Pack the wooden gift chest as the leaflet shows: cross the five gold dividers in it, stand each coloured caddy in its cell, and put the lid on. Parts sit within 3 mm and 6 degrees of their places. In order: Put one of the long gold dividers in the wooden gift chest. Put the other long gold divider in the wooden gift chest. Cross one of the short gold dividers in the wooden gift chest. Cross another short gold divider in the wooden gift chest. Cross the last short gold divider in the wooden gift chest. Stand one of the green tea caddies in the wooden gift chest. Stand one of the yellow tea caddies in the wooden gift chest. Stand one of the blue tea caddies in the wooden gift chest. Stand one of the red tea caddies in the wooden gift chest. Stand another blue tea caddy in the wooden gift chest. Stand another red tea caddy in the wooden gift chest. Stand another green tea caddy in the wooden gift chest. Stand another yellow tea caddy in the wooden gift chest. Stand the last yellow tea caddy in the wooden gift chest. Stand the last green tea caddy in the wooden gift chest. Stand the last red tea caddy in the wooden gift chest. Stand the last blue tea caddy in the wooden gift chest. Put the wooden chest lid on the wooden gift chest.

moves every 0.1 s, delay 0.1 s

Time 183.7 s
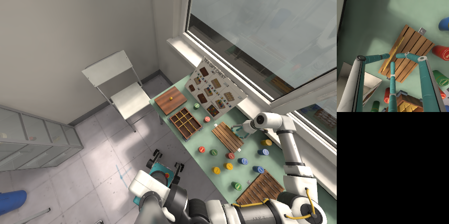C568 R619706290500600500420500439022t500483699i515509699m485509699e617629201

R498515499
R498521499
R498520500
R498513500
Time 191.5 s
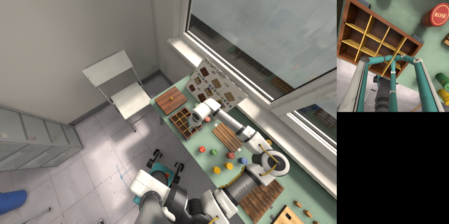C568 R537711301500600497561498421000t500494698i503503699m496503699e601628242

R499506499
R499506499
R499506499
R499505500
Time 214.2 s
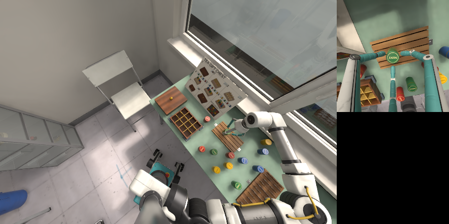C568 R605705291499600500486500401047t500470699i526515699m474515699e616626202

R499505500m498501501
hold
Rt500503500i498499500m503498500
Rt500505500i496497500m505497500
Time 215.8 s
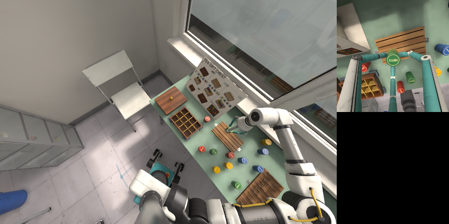C568 R600690294499600500486500401038t500475698i523513699m478513699e613619207

R439493534e484490545
R437496534e482492546
R436497534e479492546
R437499534e476493548
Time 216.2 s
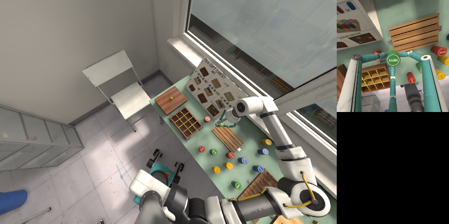C568 R580687305500600500486500401038t500475698i523513699m478513699e607614222

R437499534e474494546
R437499534
R437498534
R436499534
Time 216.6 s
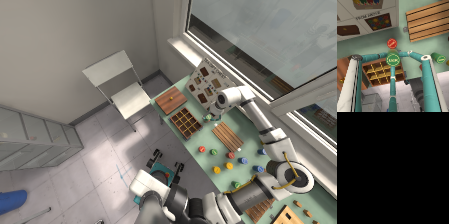C568 R560687316500600499486499401038t500475698i523513699m478513699e597612238

R437501534
R439507533
R443512531e462505539
R453516524e467507533
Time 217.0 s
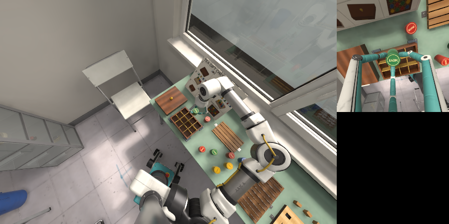C568 R539688328500600499486499401038t500475698i523513699m478513699e584613254

R466516518e476507523
R480510510i478488492m521488493e487508514
hold
hold
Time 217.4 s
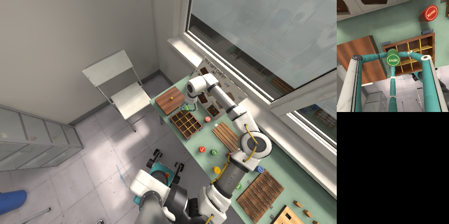C568 R529693333500600499486499401038t500475698i522513699m478513699e578614259

hold
hold
hold
R499509499
R499519499
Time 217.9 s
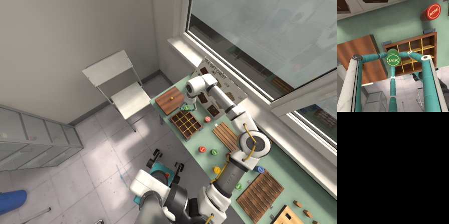C568 R528694333499600500486500401038t500475698i522513699m478513699e578614259

R499529499
R499532499i478487492m522488493
R499532499501500499500
R498529499t500511497i483490494m517491495
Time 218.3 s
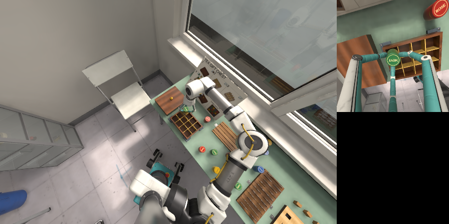C568 R528703333499600500486500401038t500475698i523513699m478513699e579619261

R498519499t500504499i494497498m506497498
Rt500499500i500501500m499500500
Rt500499500i501501500m499500500
Rt500498500i501501500m499501500
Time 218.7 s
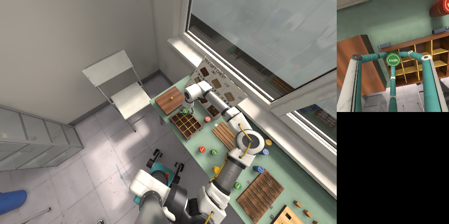C568 R528710333500600500486500401041t500473699i524514699m477514699e579621261

R499499500t500498500i502501500m498501500
Rt500495500i504502500m494503500
Rt500495500i504502500
Rt500496501
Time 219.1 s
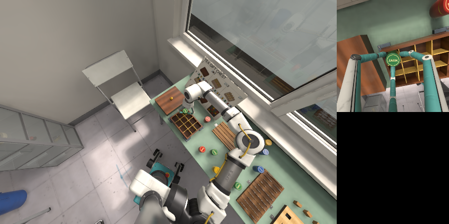C568 R528710333500600501486501401050t500469699i527516699m472516699e579622261

Ri502501500
R499497500
R499487500
R500475497
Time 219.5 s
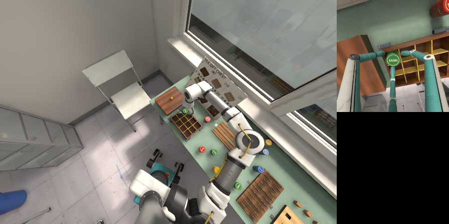C568 R528709333500600500486500401055t500466700i530517699m471517699e579621261

R505465486
R511464472
R519473456
R524486444499500500500e538488458
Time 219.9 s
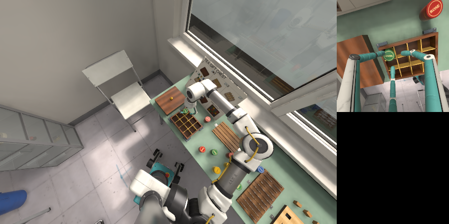C568 R532698326500600501486501401055t500466700i530517699m470517699e585615254

R527495438e541492452
R527498436
R527499435
R527499436
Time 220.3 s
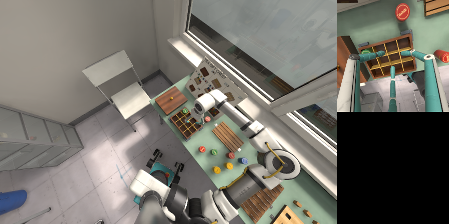C568 R541697305500600501486501401055t500466700i530517699m470517699e599612237

R527499436
R527499436e531506440
R527499435e529507436
R527499435e525511433
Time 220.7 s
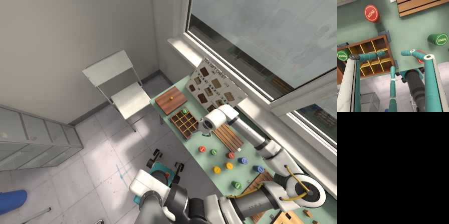C568 R551697283500600501486501401055t500466700i530517699m470517699e609614217

R527499436e523516430
R527499436e520520426
R527499436e514524425
R527499436e510529421
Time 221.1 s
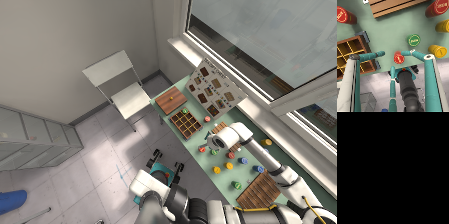C568 R560697262500600501486501401055t500466700i530517699m470517699e616619192

R527500436e504534419
R527501436
R526504438
R524507441
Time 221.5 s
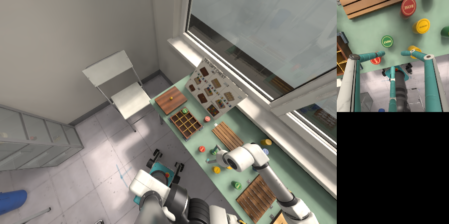C568 R570698241500600501486501401055t500466700i530517699m470517699e616632165

R520510452
R514510463
R508507479
R503503490
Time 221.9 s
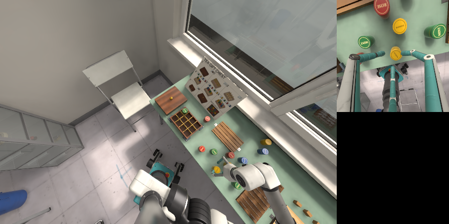C568 R576701227499600501486501401055t500466700i530517699m470517699e610645147

hold
hold
hold
R499508500
R499518499t500502500i498499500m502499500
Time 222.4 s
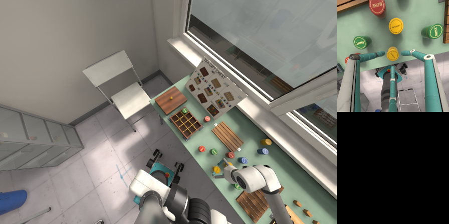C568 R576702226500600500486500401055t500466700i530517699m470517699e610646146

R499525499t500504499i496497499m504498499
R499524499t500510498i489493498m512493498
R498516500t500502500i499499500m502499500
R498508500t500497501i503502501m497502501
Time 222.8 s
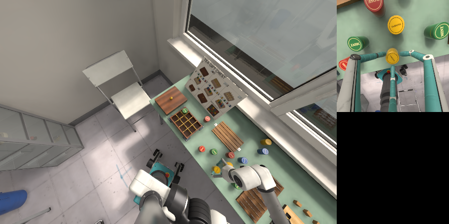C568 R576710226500600500486500401041t500473698i523513698m477513698e610647145

Rt500496501i504503501m495503501
Rt500502501i499499501m502499501
Rt500505500i497498500m504498500
Rt500506500i496497500m505497500
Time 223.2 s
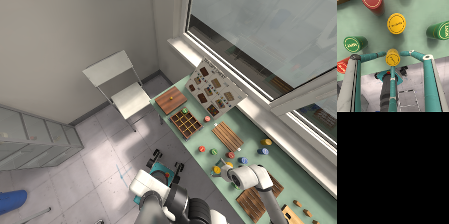C568 R576711226500600500486500401046t500471700i526515700m475515700e610648145

Rt500502499i498499499m502499499
Rt500509497i489494497m511493497
Rt500516495i480489494m520488493
R499496500t500519494i476486492m524486491
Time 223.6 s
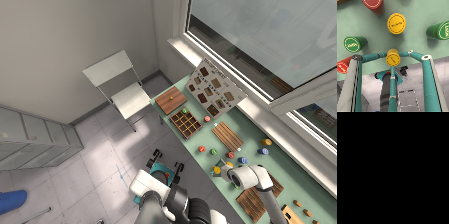C568 R576711226500600500486500401039t500475699i523514699m478513699e610648145

R499487500m524486491
R499474501i478486492
R498459503t500517495
R496449507m523486492
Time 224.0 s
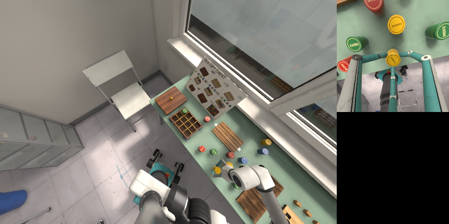C568 R576706226500600500486500401038t500476698i523514699m478513699e610646146

R489453522
R482465538
R476480553e514451564
R473491559e510451568
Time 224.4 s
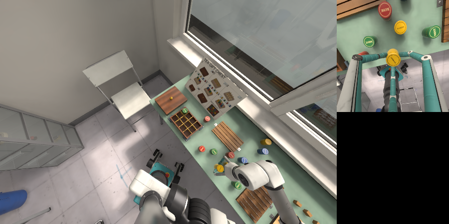C568 R573692235500600500486500401038t500476698i523514699m478513699e615634162

R472496561
R473499561
R473499562
R473499562e491475567
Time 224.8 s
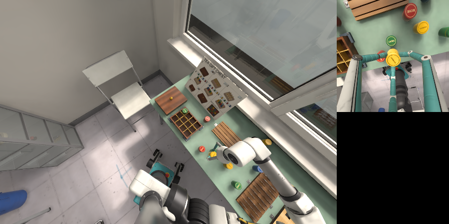C568 R564691255500600499486499401038t500476698i523514699m478513699e616619187

R472499561
R472499561
R472499561
R473499562
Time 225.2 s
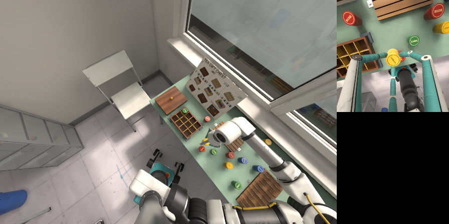C568 R556691276500600499486499401038t500476698i523514699m478513699e610612211

R473499562e476494558
R473498561e473494556
R473499561
R472499561
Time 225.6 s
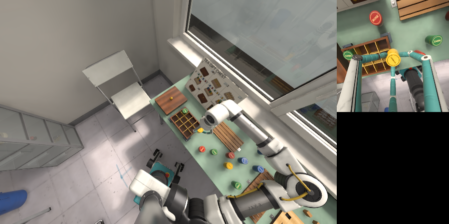C568 R547691297500600499486499401038t500476698i523514699m478513699e601610231

R473503559
R475505556
R479507546t500516496
R484506535
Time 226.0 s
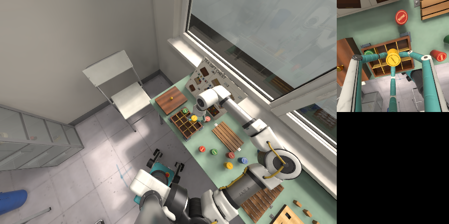C568 R539693317500600499486499401038t500476698i523514699m478513699e590612248

R490504520
hold
hold
hold
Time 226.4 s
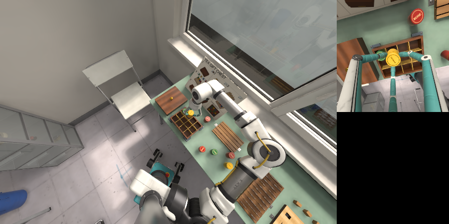C568 R536694324500600500486500401038t500475699i523513699m479513699e587613251

Rt500516496i478487492m521486492
hold
R499504500
R499513500
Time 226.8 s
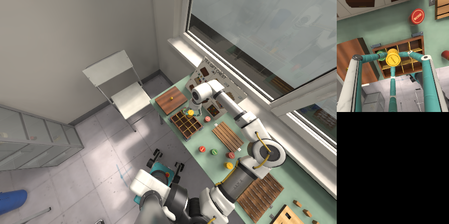C568 R536694324500600500486500401038t500475699i522513699m478513699e588613251

R498523500
R498530500e501514506
R498532500t500516496i479487493m522487492e501515506
R499531500e501515506
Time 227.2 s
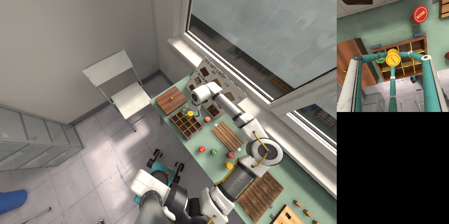C568 R536702324500600500486500401038t500475699i522513699m478513699e588617253

R499523500t500508498i489493497m511494497
R499513499t500501500i499500500m500499500
Rt500499500i501501500m499500500
Rt500499500m499500500
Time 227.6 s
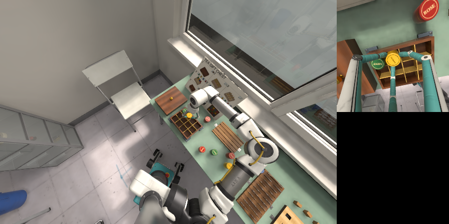C568 R536709323500600500486500401041t500474699i524514699m477513699e588619253

Rt500498500i501501500m499501500
Rt500498500i502501500m498501500
Rt500494500i505503500m495503500
Ri504502500m495503500
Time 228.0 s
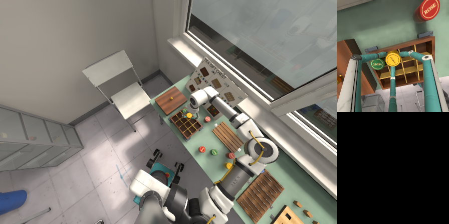C568 R536710323500600500486500401046t500471699i526515699m475515699e588619253

Rt500496500i503501500
hold
R499493500
R499482500
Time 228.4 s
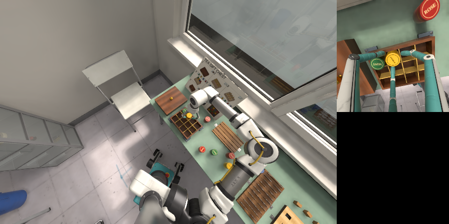C568 R536710323500600500486500401055t500466699i529517699m470517700e588619253

R504471495
R512463487
R525467475
R536479465
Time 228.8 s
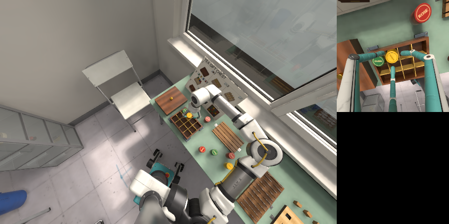C568 R538700321500600500486500401055t500466699i529517699m470517700e591614248

R544491458e536499453
R548497455e536502449
R548498455e533502447
R548498454
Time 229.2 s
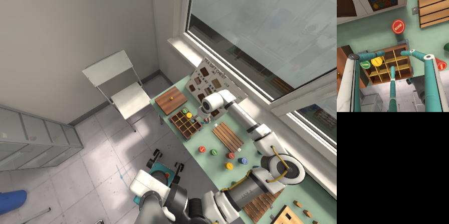C568 R553697308500600501486501401055t500466699i529517699m470517700e603614230

R548499454
R548499454
R548499454
R548499454
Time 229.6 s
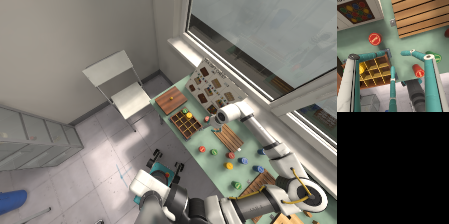C568 R570697293500600501486501401055t500466699i529517699m470517700e612617211

R548499455e516515440
R548499455e512515441
R548499455e508516442
R548499454
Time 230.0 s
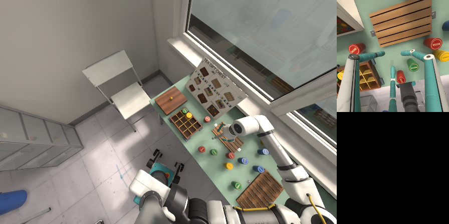C568 R586697277500600501486501401055t500466699i529517699m470517700e616622190

R547499454
R548499454
R548499455
R548499455
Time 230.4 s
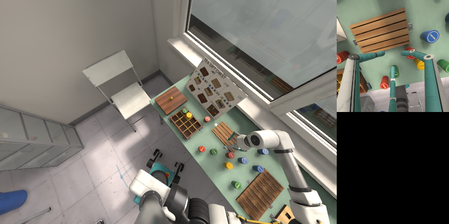C568 R603697262499600501486501401055t500466699i529517699m470517700e617631172

R547502455
R546506456
R540509462
R531510470
